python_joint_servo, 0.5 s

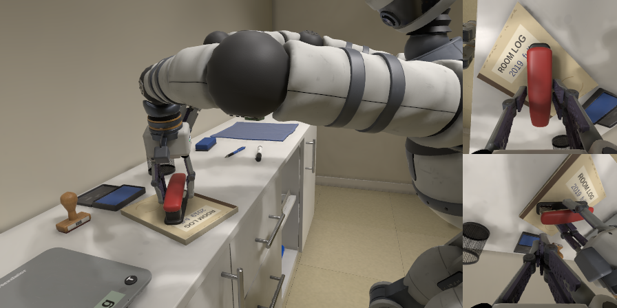R joints 137 -1 78 62 -78 -61 39, 573 105 143, 39 32 -87, -44 89 13, 0. L joints 132 37 73 79 -72 -74 -26, 537 177 55, 8 -19 -98, 91 41 0, 47. Torso joints 346. Camera 187 683 314, 38 -88 -29, -92 -38 -5
right.servo_j([2.392, -0.016, 1.360, 1.075, -1.363, -1.073, 0.679])
right.gripper.move(0.000)
left.servo_j([2.302, 0.640, 1.281, 1.387, -1.249, -1.299, -0.456])
left.gripper.move(0.047)
torso.move(0.346)

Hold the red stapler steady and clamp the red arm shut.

right.servo_j([2.379, -0.036, 1.350, 1.064, -1.370, -1.058, 0.689])
left.servo_j([2.307, 0.627, 1.263, 1.377, -1.265, -1.342, -0.452])
left.gripper.move(0.062)
